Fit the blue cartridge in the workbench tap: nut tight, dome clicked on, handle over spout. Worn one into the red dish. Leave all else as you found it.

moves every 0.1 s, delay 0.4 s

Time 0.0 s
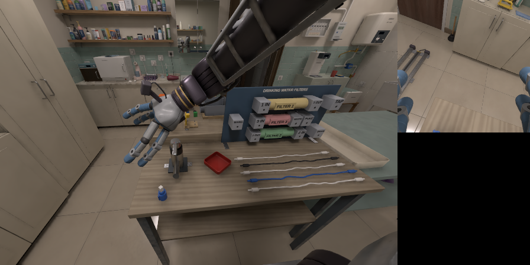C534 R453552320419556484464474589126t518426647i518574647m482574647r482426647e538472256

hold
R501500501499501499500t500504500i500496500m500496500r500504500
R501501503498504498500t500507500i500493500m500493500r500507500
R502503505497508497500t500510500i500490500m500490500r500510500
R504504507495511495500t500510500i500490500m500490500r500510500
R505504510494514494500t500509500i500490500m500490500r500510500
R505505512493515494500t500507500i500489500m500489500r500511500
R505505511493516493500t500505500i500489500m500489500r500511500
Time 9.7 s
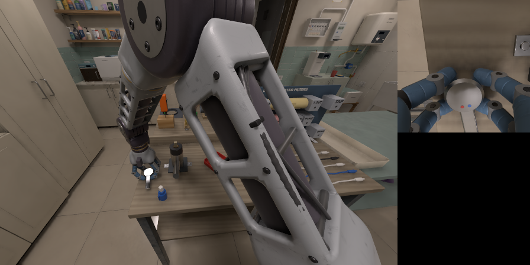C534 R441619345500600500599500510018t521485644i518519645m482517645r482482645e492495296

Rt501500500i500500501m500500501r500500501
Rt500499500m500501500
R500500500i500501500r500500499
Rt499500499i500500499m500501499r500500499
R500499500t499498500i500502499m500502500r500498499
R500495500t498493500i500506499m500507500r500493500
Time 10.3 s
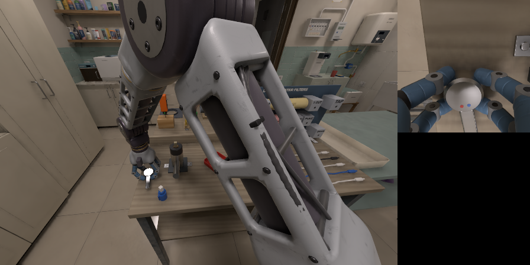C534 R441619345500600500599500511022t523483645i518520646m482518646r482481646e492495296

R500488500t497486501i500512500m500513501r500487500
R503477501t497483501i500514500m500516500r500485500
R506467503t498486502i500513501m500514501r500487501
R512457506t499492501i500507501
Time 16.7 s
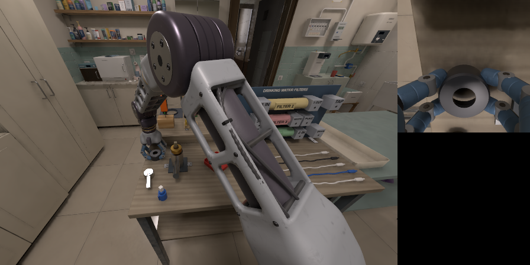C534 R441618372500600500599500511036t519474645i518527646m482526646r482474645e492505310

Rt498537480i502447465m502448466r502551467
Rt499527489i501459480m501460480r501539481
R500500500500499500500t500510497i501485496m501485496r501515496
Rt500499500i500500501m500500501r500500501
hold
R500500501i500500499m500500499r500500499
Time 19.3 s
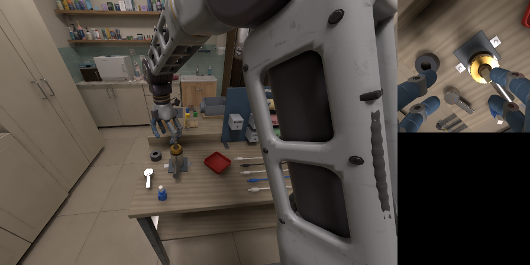C534 R465582363500600500584500446061t518461646i518539647m482538647r482462647e512484291

R501517499
R500510500
R500505500
hold
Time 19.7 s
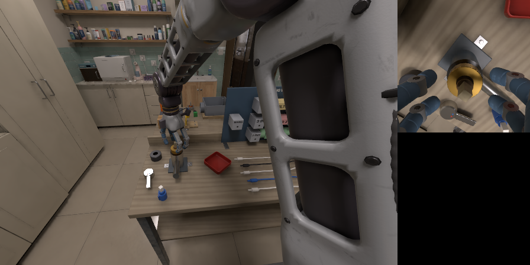C534 R471591360500600500572500431061t518461646i518539647m482538647r482462647e515483290

hold
hold
Rt500503500i500496500m500497500r500504500
Rt500507500i500493500m500493500r500507500
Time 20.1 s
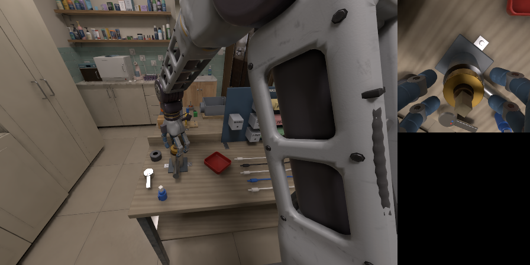C534 R471595360500600500571500430061t518461646i518539647m482538647r482462647e514484292

Rt500510500i500490500m500490500r500510500
Rt500511500i500489500m500488500r500511500
Rt500511500i500488500m500488500r500512500
Rt500505500i500495500m500495500r500505500
Rt500511497i500483495m500484495r500517495
Rt500527488i500462480m500463481r500537481
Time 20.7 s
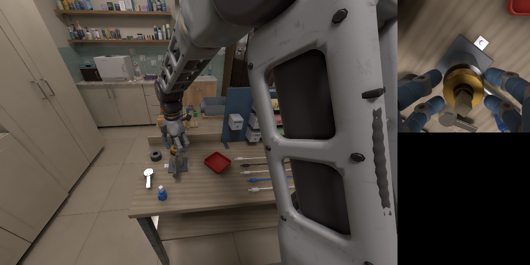C534 R471595360500600500571500430046t518469646i518531647m482531647r482469647e514484292

Rt500532484i500456474m500458475r500542475
Rt500530485i500459476m500460478r500540477
R500499501500488500500t499533483i500455472m500457474r500543474
R500498501500466500500t499532483
R500498501500450500500t498527487i500459477m500462479r500539479
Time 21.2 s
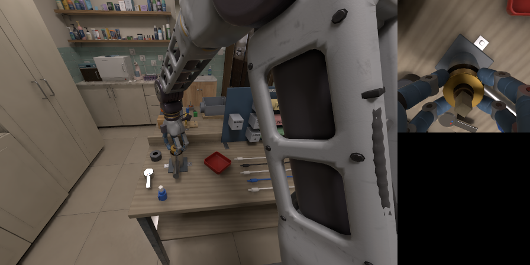C534 R471596360500600500571500430030t518477646i518523646m482522646r482478646e514484292

R500498501500444500500t498531484i500455472m500457474r500543474
R500498501501443500500t498534480i500451466m500453468r500547468
R500498501501443500500t498537477i500447461m500449463r500551463
R500498501500443500500
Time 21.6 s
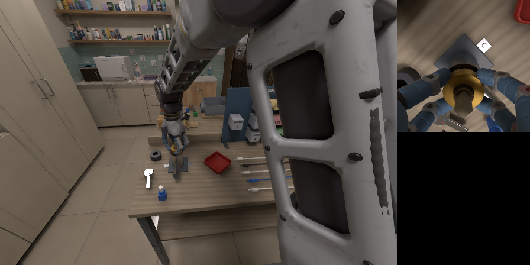C534 R471596360500600500585500448027t520479645i518522645m482521645r482479645e514484292

R500498501500444500500r500551462
R500498501501444501500
R499498501501443501500
R499498500500443500500
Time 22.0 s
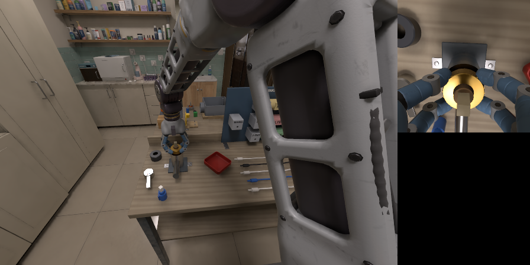C534 R471596360500600500596500528026t520480645i518522645m482520645r482479645e514484292

R499497500500444500500
R500497500500444501500
R500497500500444501500
R499497500500443500500
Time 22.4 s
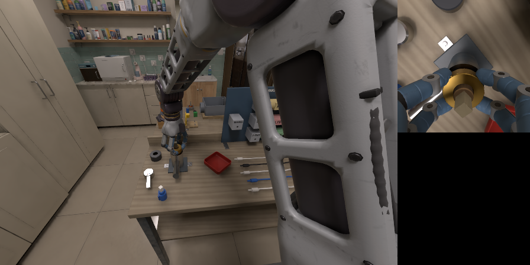C534 R471596360500600500544500590026t520480645i518521645m482520645r482479645e514484292

R499497500500443500500
R500497500500444501500
R500497500500444501500
R500497500500443500500
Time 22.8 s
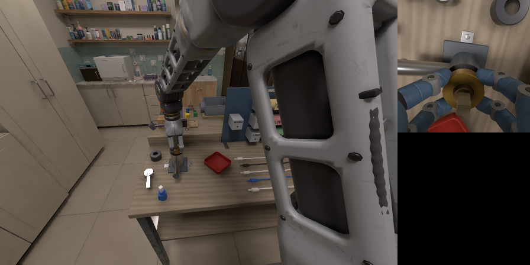C534 R471596360500600500464500593026t520480645i518522645m482520645r482479645e514484292

R500497499500443500500i501448462m501450463r501551463
R500497499500444500500i501448462m501450463r501551463
R500497500500444500500i501448462m501450463r501551463
R500497500500443500500i501448462m501450463r501551463
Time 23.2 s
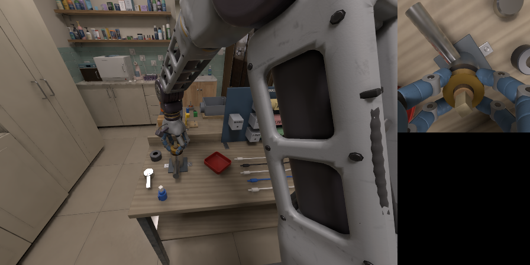C534 R471596360500600500407500536026t520480645i518522645m482520645r482479645e514484292

R500497500500443500500i502448461m502450463r502551462
R500497500500444500500i502448461m502450463r502551462
R501497500500444500500i502448461m502449463r502551462
R501497500500444500500i502448462m502449463r502551463
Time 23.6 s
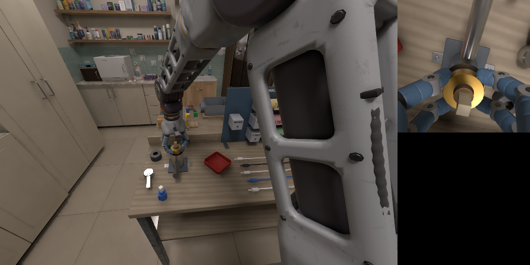C534 R471595360500600500411500455026t520480644i518522645m482520645r482479645e514484292

R501497500501443500500i502448461m502449463r502551462
R500497500501456500500i502448461m502449463r502551462
R500497500500478499500t497536478i502448461m502449463r502551462
Ri502448461m502449463r502551462
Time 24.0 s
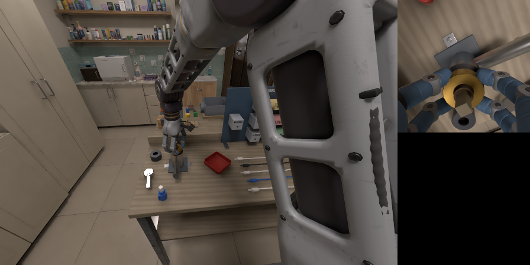C534 R471595360500600500474500403026t520480644i518522645m482521645r482479645e514484292

Ri502448462m502449463r502551463
Ri502448461m502449462r502551462
R501497501501500500500t499520491i502469485m502470486r502530486
R501498501501499500500t501500500i500499500m500499500r500501500
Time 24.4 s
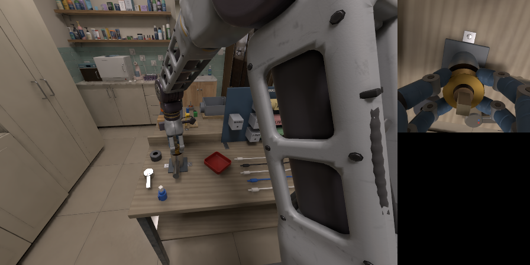C534 R471595360500600499533500406026t520480644i518522645m482520645r482479645e514484292

Rt500499500i500500501m500500501r500500501
Ri500499500m500500499r500499500
Rt499500499i500499499m500499499
Rt499499500i500499499m500499499r500500499
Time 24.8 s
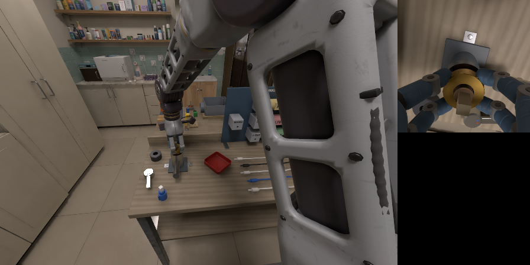C534 R471595360500600500534500406027t520479645i518522645m482521645r482479645e514484292

R500500500500513500500t500495500i500503499m500502499r500496499
R500500500499535500500t499493501i500505500m500504500r500494500
R500500499499550500500t499493501i500506500m500505500r500493500
R500501499500555500500t499497501i500504500m500504501r500496501
R500500500500556500500t499499501i500501501
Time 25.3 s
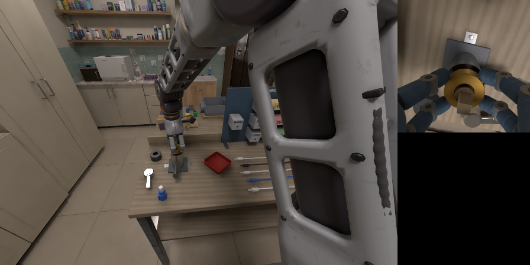C534 R471595360500600500535500406032t520477645i518525646m482525646r482476646e514484292

R500500500500557500500
R500500500499557500500
R500500500499556500500
R500501500500556500500
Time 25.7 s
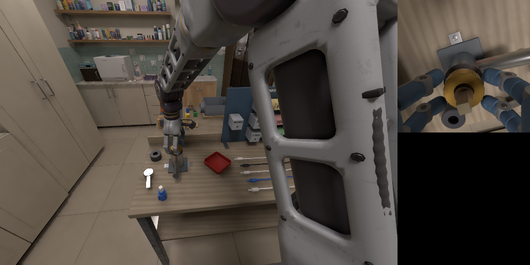C534 R471595360500600500472500404044t519470646i518530646m482530646r482470646e514484292

R500500500500556500500
R500500500500556500500
R500500500500556500500
R500500500500556500500
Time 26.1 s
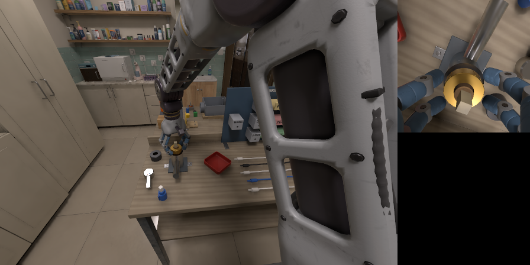C534 R471595360500600500410500456044t518470646i518530647m482531646r482469646e514484292

R500500500500557500500
R500500500500557500500
R500500500500556501500
R500500500500556501500
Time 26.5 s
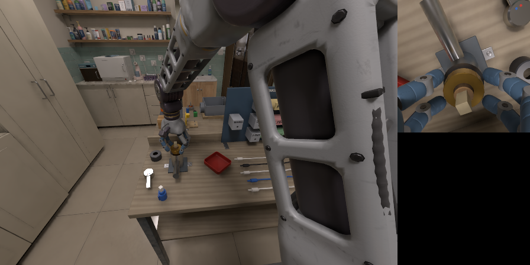C534 R471595360500600500407500537044t518470646i518530647m482531646r482469646e514484292

R500500500500556500500
R500500500499556500500
R500500500500556500500
R500500500500557500500
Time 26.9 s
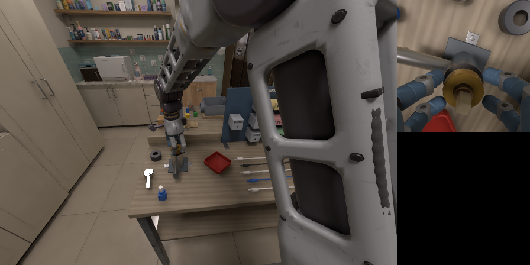C534 R471595360500600500465500594044t518470646i518530647m482531646r482469646e514484292

R500500499500557500500
R500500500500556500500
R500500500500556500500
R500500500500556500500
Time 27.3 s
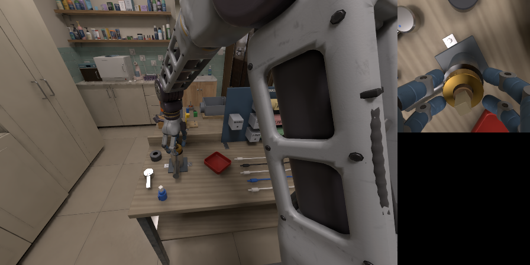C534 R471595360500600500546500589044t518470646i518530647m482531646r482469646e514484292

R500500500500556500500
R500500500500556500500
R500500500500557500500
R500500500500544500500
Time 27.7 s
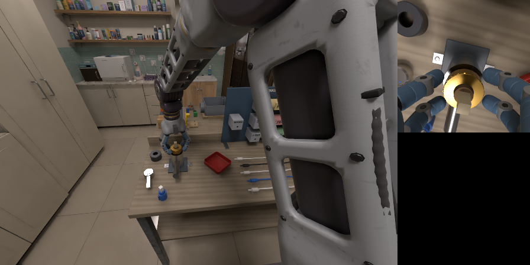C534 R471595360500600500597500526044t518470646i518530647m482531646r482469646e514484292

R500500500500522500500
hold
hold
R500500500500499500500t500501500i500498499m500499500r500501500
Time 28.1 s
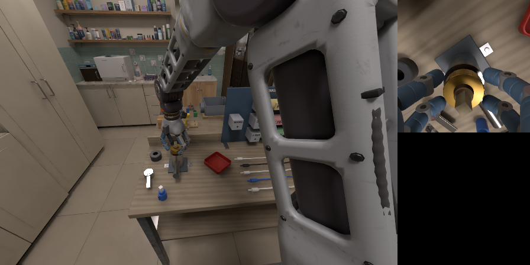C534 R471595360500600500584500445044t518470646i518530647m482531646r482469646e514484292

Rt500505500i500494499m500495500r500505500
R500500500500499500500t500508500i500495500m500492500r500508500
Rt500505500i500496500m500490500r500510500
Rt500505500i500496500m500495500r500504500
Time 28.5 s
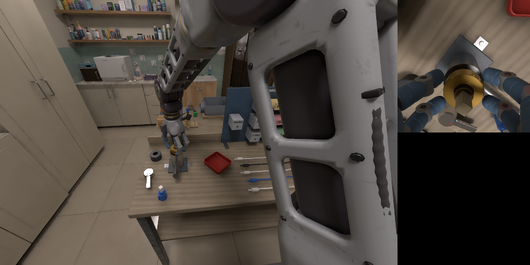C534 R471595360500600500572500430044t518470646i518530647m482531646r482469646e514484292

R500500500500496500500t500499500i500495500m500501500r500499500
R500500500500477500500t500501500i500499500m500498500r500502500
R500500500500456500500t500517494i500476491m500474490r500526490
R500500500500446500500t500532484i500459477m500455475r500545475
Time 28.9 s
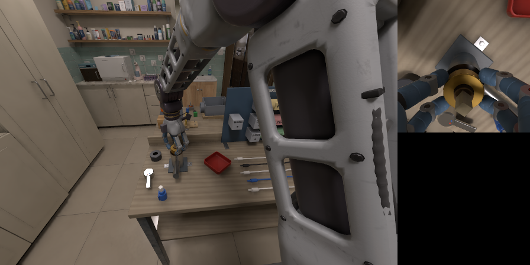C534 R471595360500600500572500431034t518476647i518525646m482525647r482475647e514484292

R500499500500444500500t500542473i500446459m500444457r500556456
R500499500500444500500t499540475i500448461m500446459r500554459
R500498500500444500500t498538476i500448462r500554459
R500498500500443500500
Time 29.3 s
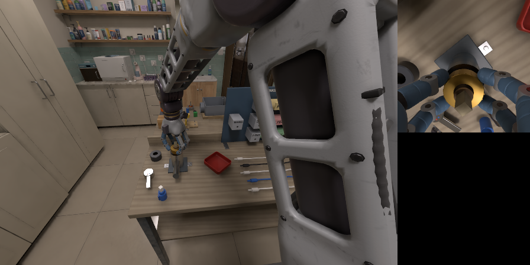C534 R471595360500600500591500458030t518477647i518523646m482523647r482476647e514484292

R500498500500443501500t497537477m500447460r500553461
R500498500500444501500
R500498500501444501500
R500498500500444500500
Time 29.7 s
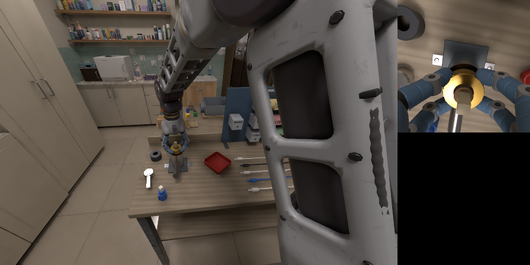C534 R471595360501600500592500539024t521481645i518521645m482521646r482479645e514484292

R500498500500444500500
R500498500500444501500
R500498500500443501500
R500498500500443500500
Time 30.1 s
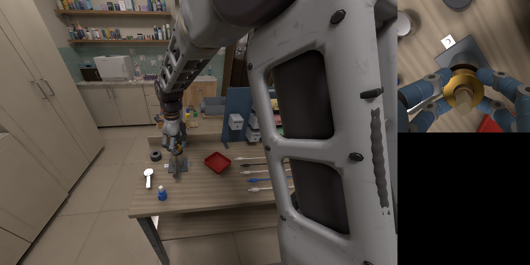C534 R471595360500600500533500594025t520481645i518521645m482521646r482479645e514484292

R500498500500444500500
R500498500500444500500
R500497500500444500500
R500497500500444500500
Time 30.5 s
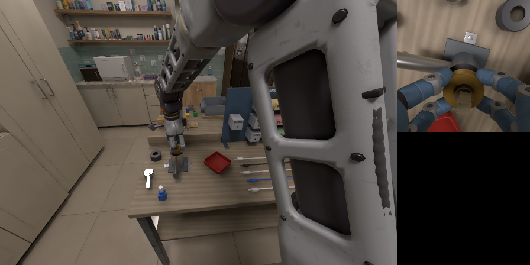C534 R471595360500600500453500588025t520481645i518521645m482521646r482479645e514484292

R500497500500444500500
R500497500500443500500
R500497500500443500500i501448462m501447460r501553461
R500497500500444500500i501448462m501447460r501553461
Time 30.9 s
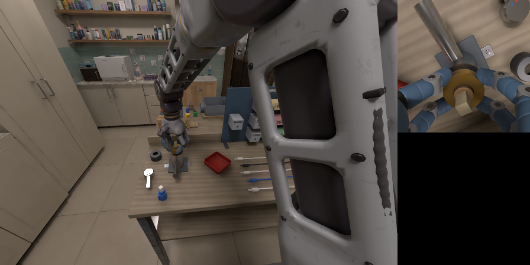C534 R471595360500600500403500524025t520481645i518521645m482521646r482479645e514484292

R500497500500444500500i501448462m501447460r501553461
R500497500500444500500i501448462m501447460r501553461
R500497500501444500500i502448462m501447460r501553461
R500497500501443500500i502448462m502447460r502553461
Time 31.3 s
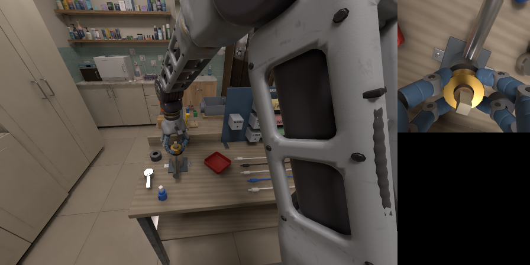C534 R471595360500600500417500444025t520481645i518521645m482521646r482479645e514484292

R500497500500447499500t497537478i502448462m502447460r502553461
R500497500500467499500i502448462m502447460r502553461
R500497500501488500500i502448462m502447460r502553461
Ri502448462m502448460r502552461
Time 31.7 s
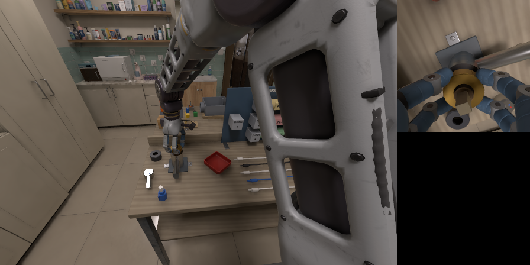C534 R471595360500600500484500401025t520481645i518521645m482521646r482479645e514484292

R500497500500500500500i502448462m502448461r502552461
Ri502449462m502448461r502552461
Rt498529485i502457475m502457474r502543474
R500498500500499500500t499510496i501483494m501483494r501517494
